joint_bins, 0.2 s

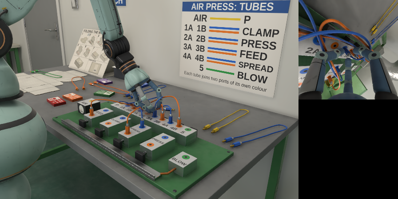R joints 25 33 127 83 -30 -19, 339 -314 69, 3 -60 -80, -4 -80 60, 26, tips 0 -20 147, 19 11 147, -17 10 147. Torso joints 292. Base. Camera -382 -778 406, 78 52 -34, 55 -83 0

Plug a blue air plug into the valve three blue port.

128 127 128 129 128 127 51 128 128 128 128 128 128 128 128 128 128 128 128 128
